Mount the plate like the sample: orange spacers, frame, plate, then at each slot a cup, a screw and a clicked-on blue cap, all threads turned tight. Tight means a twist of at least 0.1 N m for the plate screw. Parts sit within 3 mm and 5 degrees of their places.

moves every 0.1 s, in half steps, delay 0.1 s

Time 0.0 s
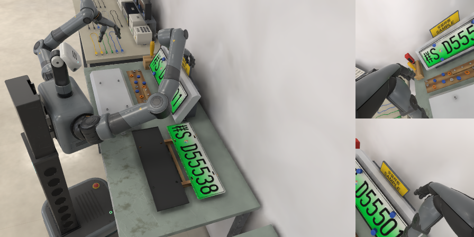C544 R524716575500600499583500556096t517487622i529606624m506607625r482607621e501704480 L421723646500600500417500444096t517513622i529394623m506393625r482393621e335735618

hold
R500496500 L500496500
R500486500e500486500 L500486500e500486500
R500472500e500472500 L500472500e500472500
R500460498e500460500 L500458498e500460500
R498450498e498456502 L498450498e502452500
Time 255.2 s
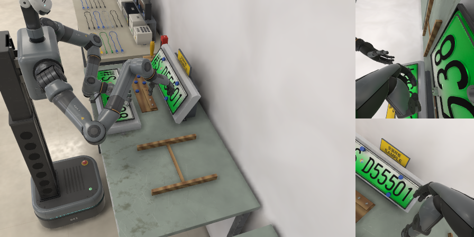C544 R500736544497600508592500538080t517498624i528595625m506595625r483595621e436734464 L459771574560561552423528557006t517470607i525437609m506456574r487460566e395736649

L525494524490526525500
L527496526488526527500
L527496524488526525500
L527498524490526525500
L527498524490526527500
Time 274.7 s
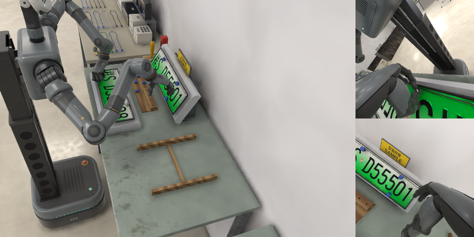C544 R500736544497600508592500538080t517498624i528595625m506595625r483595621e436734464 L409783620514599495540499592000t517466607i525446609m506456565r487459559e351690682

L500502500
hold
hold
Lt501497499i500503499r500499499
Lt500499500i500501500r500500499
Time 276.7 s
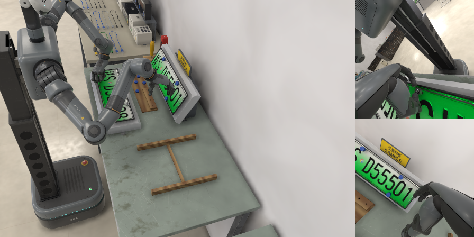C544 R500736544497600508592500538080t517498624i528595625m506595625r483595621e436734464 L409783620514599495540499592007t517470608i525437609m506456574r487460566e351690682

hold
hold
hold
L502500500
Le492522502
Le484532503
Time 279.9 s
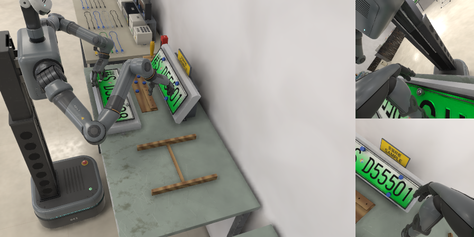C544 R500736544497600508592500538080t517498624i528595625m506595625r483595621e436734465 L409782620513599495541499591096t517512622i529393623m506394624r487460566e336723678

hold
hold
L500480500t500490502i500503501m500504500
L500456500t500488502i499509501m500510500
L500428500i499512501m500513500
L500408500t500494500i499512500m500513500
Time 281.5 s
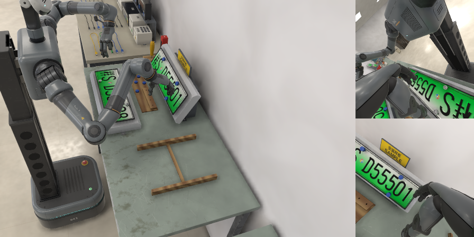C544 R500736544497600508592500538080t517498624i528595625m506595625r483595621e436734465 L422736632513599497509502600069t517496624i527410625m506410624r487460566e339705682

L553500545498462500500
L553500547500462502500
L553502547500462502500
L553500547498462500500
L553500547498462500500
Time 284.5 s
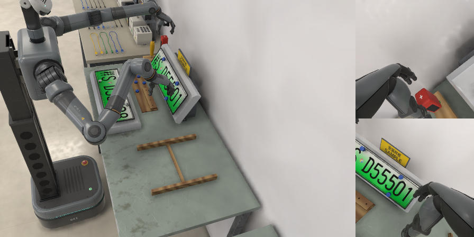C544 R500736544497600508592500538080t517498624i528595625m506595625r483595621e436734465 L502736704500600500405500468069t517496624i527410625m506410624r487460566e398702662

hold
hold
hold
L496516502498498500500
L492536504t500497500i500503500m500503500
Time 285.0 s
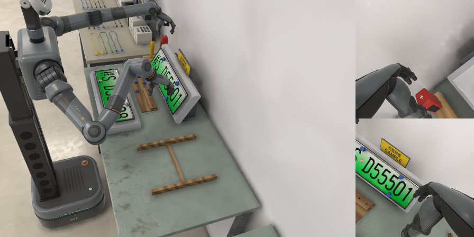C544 R500736544497600508592500538080t517498624i528595625m506595625r483595621e436734465 L503737704500600500405500468069t517496624i527410625m506410624r487460566e398702661

L492552502498498500500t500494500
L496558500498500500500t501476498i499512500m500512499r500500498e492522506
L500560500t500498500i500502500m500501500r500500501e496518500
L500556498t499504500m500500501r500500501
L498544498m500497501
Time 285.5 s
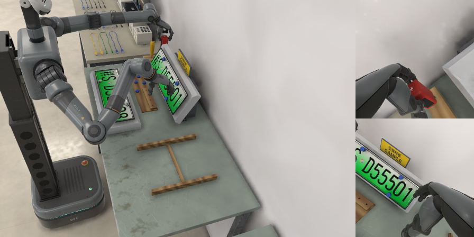C544 R500736544497600508592500538080t517498624i528595625m506595625r483595621e436734465 L501749704500600498406500467047t518482623i527419625m506418624r487460565e396707663

L500528498i500499500
L500514500
hold
hold
Lt500497500i500503500m500503500
Lt500494500i500505500m500505500
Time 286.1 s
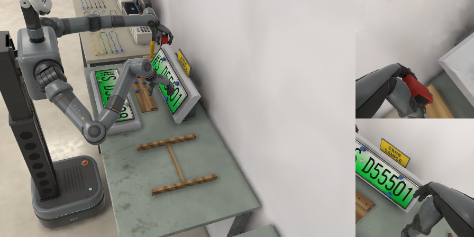C544 R500736544497600508592500538080t517498624i528595625m506595625r483595621e436734465 L502756704500600498406499467060t517491624i527415625m506415625r487460567e396711662

Li500505500m500505500
Lt500496500i500505500m500505500
Lt500496500i500505500m500505500
Lt500496500i500505500m500505500
Lt500496500i500505500m500506500
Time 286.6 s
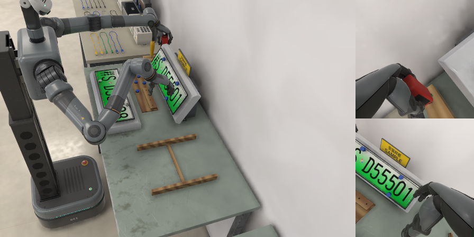C544 R500736544497600508592500538080t517498624i528595625m506595625r483595621e436734465 L502756704500600498406499467046t517485624i526422625m506422625r487460567e396710662

Lt500496500i500505500m500506500
Lt500496500i500505500m500506500
Lt501491498i500504499m500505498
Lt503469491i499514496m500514494r500500497
Lt506451479i498523492m500523489
Lt507448474i498527491m500526488r500500497
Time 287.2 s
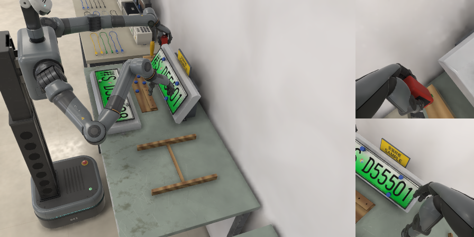C544 R500736544497600508592500538080t517498624i528595625m506595625r483595621e436734465 L502757704500600498406499467036t517481623i526428624m506428624r487460566e396710662

Lt507447474i498529491m500528488r500500497
Li498529490r500500497
Lr500500497
Lt508448473r500500497
L498498500
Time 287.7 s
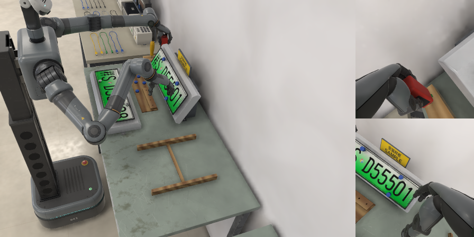C544 R500736544497600508592500538080t517498624i528595625m506595625r483595621e436734465 L502756704500600498406499467035t516479623i526428625m506428625r487460561e396710662

L498480500r500499497
L500460502
L500440500
L498432498m500529487r500499499
L500424500
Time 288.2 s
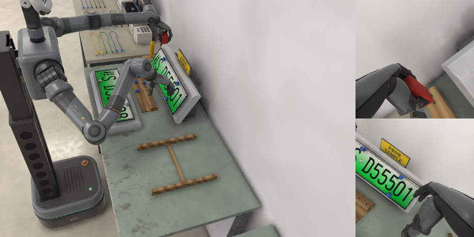C544 R500736544497600508592500538080t517498624i528595625m506595625r483595621e436734465 L501750704500600498406499467035t515479623i526428625m506428625r487459557e396708663

L496428498500502500500
L483444481500512500500
L466464462500524500500
L453482451500532502500
L445492445500536500500e433514542
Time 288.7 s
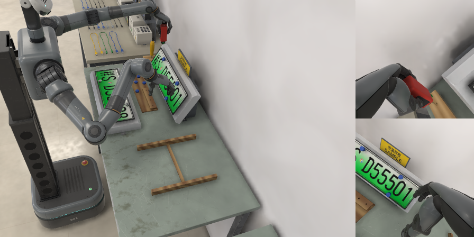C544 R500736544497600508592500538080t517498624i528595625m506595625r483595621e436734465 L500735702500600498404500473035t515479623i526428625m506428625r487458557e391704667

L446498439498538500500e434510536
L446502439498538502500e440506528
L448500439498538502500
L446500439498538500500t510448473r500499500
L446498439498538500500
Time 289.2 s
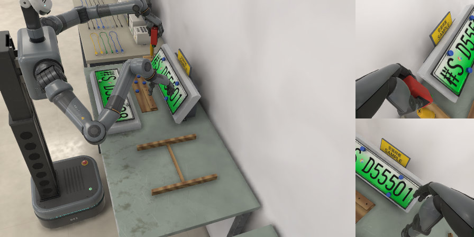C544 R500736544497600508592500538080t517498624i528595625m506595625r483595621e436734465 L484734685499600499400499510035t515479623i526428625m506428625r487458557e375706676

L445500441500538500500
L447498441500538500500
L447500441498538502500
L447500441498538502500
L447498441498538500500
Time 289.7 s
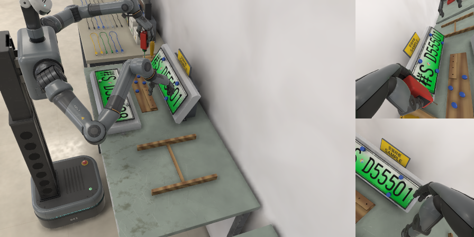C544 R500736544497600508592500538080t517498624i528595625m506595625r483595621e436734465 L470734670500600500410500544035t517479623i526428625m506428625r486457557e363708680

L445498441498538500500
L446498439498538502500
L445500441500538502500
L448498439500538500500e480496503
L448500439498538500500e480494503
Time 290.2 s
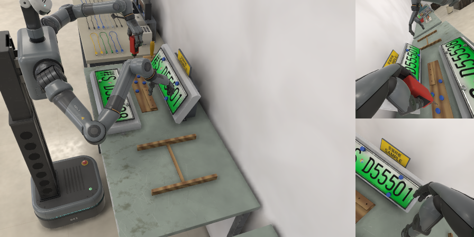C544 R500736544497600508592500538080t517498624i528595625m506595625r483595621e436734465 L457734655500600500428500569035t517479623i526428625m506428625r486457557e356708681

L447498441498538500500
L447500441498538502500
L447498443500536502500
L453498447498534500500
L461498456498528500500
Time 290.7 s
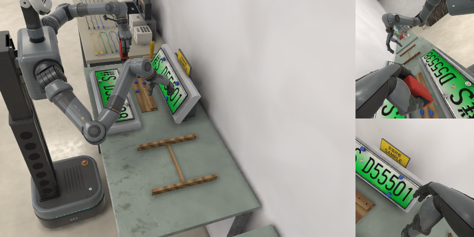C544 R500736544497600508592500538080t517498624i528595625m506595625r483595621e436734465 L443734640500600500457500590035t517479623i526428625m506428625r486457557e352707682

L472498466498520502500
L483498481500512502500
L492498492500506500500
hold
hold
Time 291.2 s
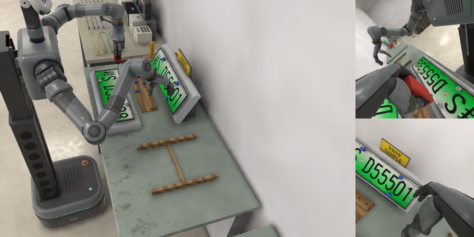C544 R500736544497600508592500538080t517498624i528595625m506595625r483595621e436734465 L435734631500600500475500597035t517479623i526428625m506428625r486457557e351708682

hold
hold
L498510498
L496522498
L494522498
L496514498
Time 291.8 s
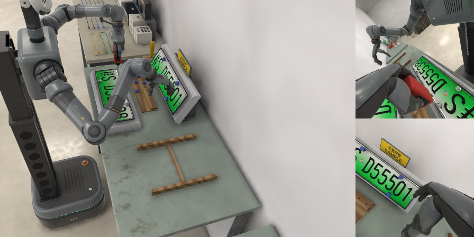C544 R500736544497600508592500538080t517498624i528595625m506595625r483595621e436734465 L435736631500600500475500597035t517479623i526428625m506428625r486457557e350709681

L498510500
L500510500
L500510500
L498510498
L498514500
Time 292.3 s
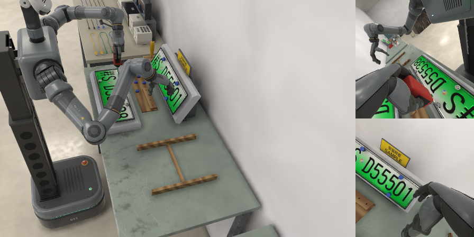C544 R500736544497600508592500538080t517498624i528595625m506595625r483595621e436734465 L434740631500600500475500597035t517479623i526428625m506428625r486457557e350710681

L500516500498500502500
L500518502
hold
Lt507448473m500528487
L500516500
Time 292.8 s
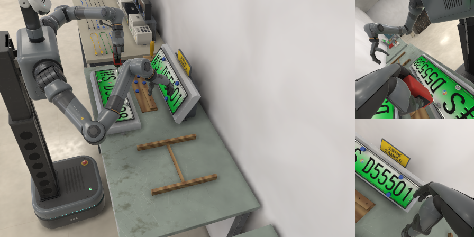C544 R500736544497600508592499538080t517498624i528595625m506595625r483595621e436734465 L434740630501600500475500597034t517479623i526428625m506428625r486457557e349710681

hold
hold
hold
hold
hold
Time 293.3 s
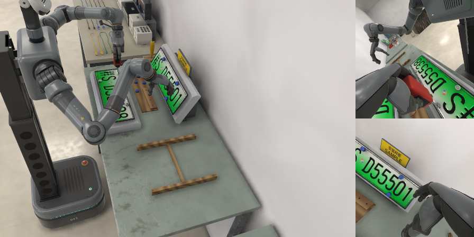C544 R500736544497600508592499538080t517498624i528595625m506595625r483595621e436734465 L434740630500600500475500597034t516479623i526428625m506428625r486457557e349710681

L500516502
hold
hold
L500516500
hold
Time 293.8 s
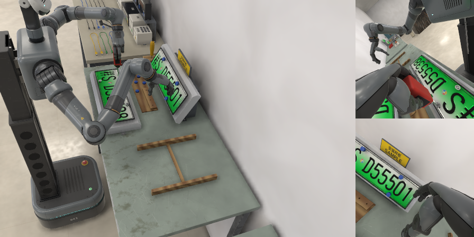C544 R500736544497600508592499538080t517498624i528595625m506595625r483595621e436734465 L434740630500600500475500597034t516479623i526428625m506428625r486457557e349711681

hold
L500516500
hold
L498516502
hold
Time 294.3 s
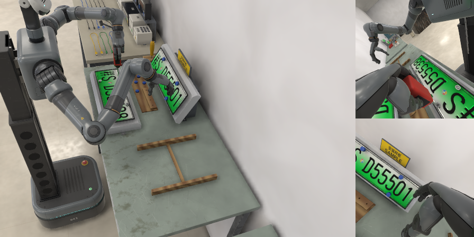C544 R500736544497600508592499538080t517498624i528595625m506595625r483595621e436734465 L434741630500600500475500597034t516479623i526428625m506428625r486457557e350711681

L500516502
L500516500t510448473
L500516500
L500516500
hold
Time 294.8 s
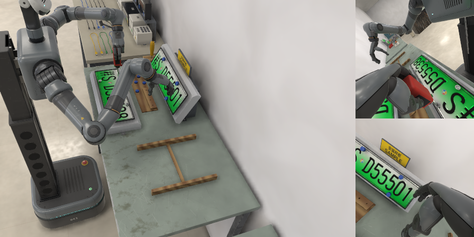C544 R500736544497600508592499538080t517498624i528595625m506595625r483595621e436734465 L434741630500600500475500597034t518479623i526428625m506428625r486457557e349711681

L498516500
Lt503447473m500525489
hold
L498516498t497447473m500521490
hold
